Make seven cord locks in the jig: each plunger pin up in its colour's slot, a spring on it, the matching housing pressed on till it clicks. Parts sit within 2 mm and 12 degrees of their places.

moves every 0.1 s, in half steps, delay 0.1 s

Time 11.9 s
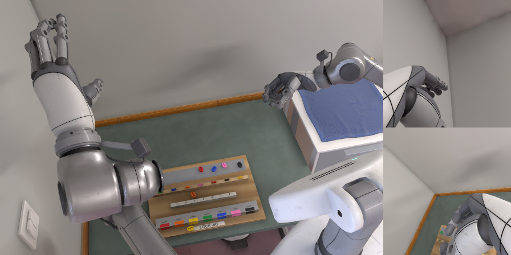C550 R535695435419525447461545580005t517536622i519566624m507547580r490543572e658713414 L446595370496517598537592486104t509510633i525388635m506387635r489387631e441685356

R435494543378534560500e455592494
R438508552368532558500e447594493
R439526559359528555500e438594492
R437550559353524552500e433590490
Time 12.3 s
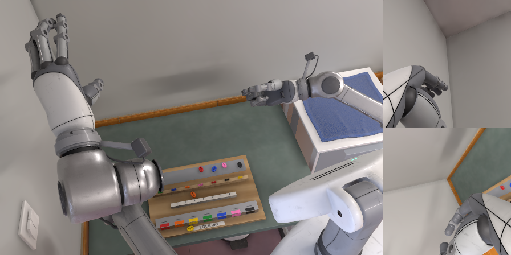C550 R520693449417445490444580520005t517536622i519566624m507547580r490543572e647732413 L446595371496517598537592486104t509510633i525388635m506387635r489387631e441685356

R430576556348520550500
R421602541344516549500
R410622524343512546500
R405632500346512545500
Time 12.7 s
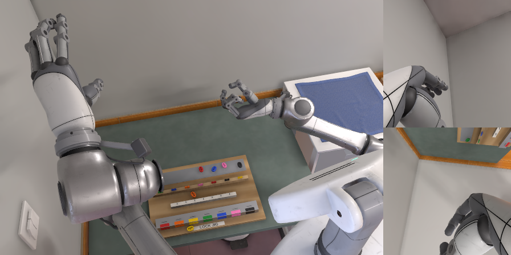C550 R507709461438445556421547460005t517536622i519566624m507547580r490543572e631749410 L446595371496517598537592486104t509510633i525388635m506387635r489387631e441685356

R403634478346514543500e406558487
R408622460352520541500e410542493
R423600451363524539500e414530499
R440580445378530534500e420522500
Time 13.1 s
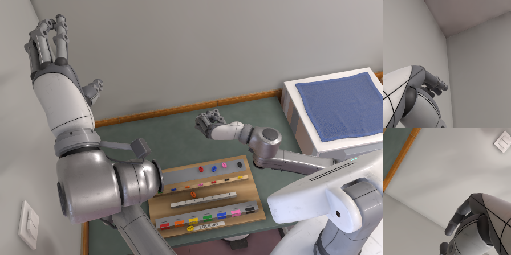C550 R488739458456513589413470461005t517536622i519566624m507547580r490543572e612760406 L446595370496517598537592486104t509510633i525388635m506387635r489387631e441685356

R458562444392532527500e428516503
R471548443403534521500e433510505
R484544444414536515500e438506505
R494538446425538510500e443504503
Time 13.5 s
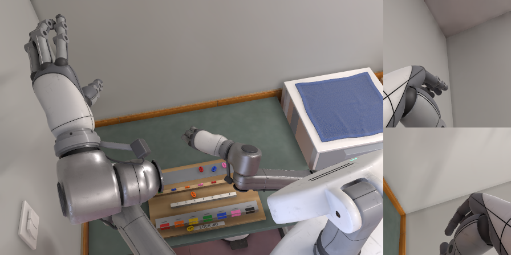C550 R480754447467567566420443517005t517536622i519566624m507547580r490543572e598763406 L446595370496517598537592486104t509510633i525388635m506387635r489387631e441685356

R505536450433540505500e446504500
R516532461440542499500e448506496
R524530473448544496500e452506491
R531526487457546495500e455506488
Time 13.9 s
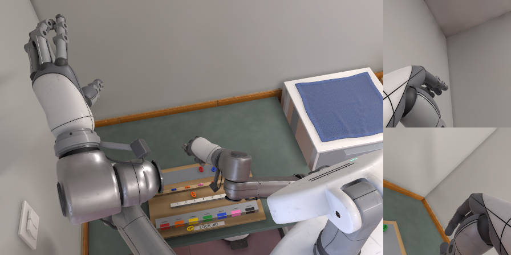C550 R482763436479591536434460563005t517536622i519566624m507547580r490543572e589765405 L446595370496517598537592486104t509510633i525388635m506387635r489387631e441685356

R538524496462546493500e461508484
R543522505467546491500e466508484
R545520507472542489500e470508483
R544518509479538489500e474506485
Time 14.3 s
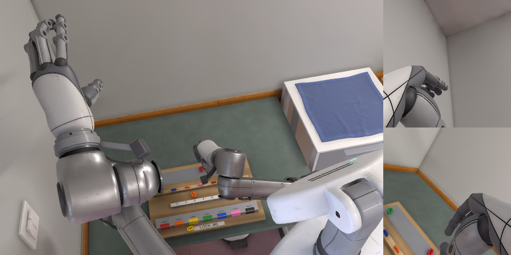C550 R490769435491599514458483589005t517536622i519566624m507547580r490543572e582766401 L446595370496517598537592486104t509510633i525388635m506387635r489387631e441685356

R540516508482534491500e478506485
R534514505484528491500e481504488
R528510505488520493500
R519506501493514495500
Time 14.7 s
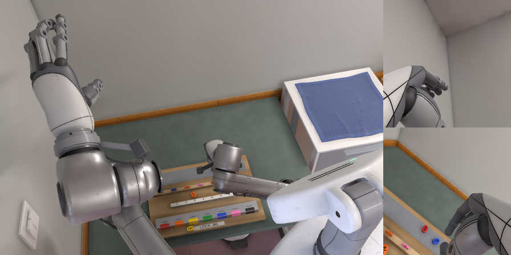C550 R498773436498600502479498598005t517536622i519566624m507547580r490543572e579768398 L446595370496517598537592486104t509510633i525388635m506387635r489387631e441685356

hold
hold
hold
hold
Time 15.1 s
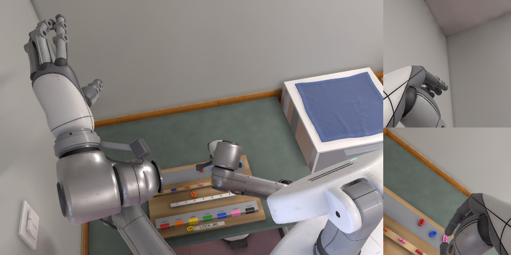C550 R500773436500600500483500599005t517536622i519566624m507547580r490543572e579768397 L446595370496517598537592486104t509510633i525388635m506387635r489387631e441685356

R503498499
R504498500
R504498502
hold
hold
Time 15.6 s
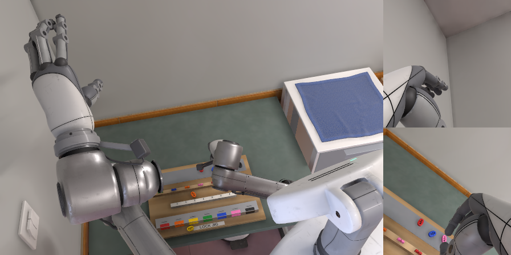C550 R500773436500600500483500599005t517536622i519566624m507547580r490543572e579768397 L446595370496517598537592486104t509510633i525388635m506387635r489387631e441685356

hold
R501506498
R501520498
R496546498
R493570497
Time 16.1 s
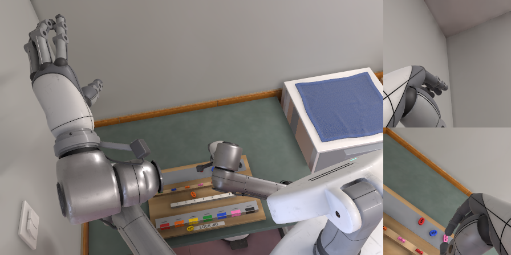C550 R500778436500600500483500599005t517536622i519566624m507547580r490543572e581769396 L446595370496517598537592486104t509510633i525388635m506387635r489387631e441685356

R493584497500502500500e518512482
R493582497e518508483
R494556498
R496530498499500502500
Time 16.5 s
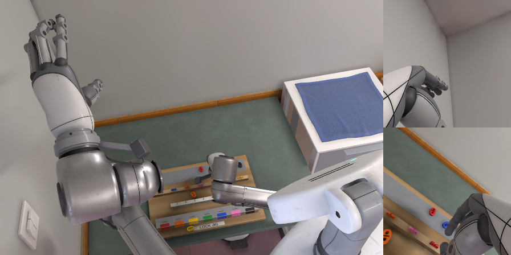C550 R498794436501600500484500599005t517536622i519566624m507547580r490543572e584771392 L446595370496517598537592486104t509510633i525388635m506387635r489387631e441685356

R499510497
R501502498
hold
hold
hold
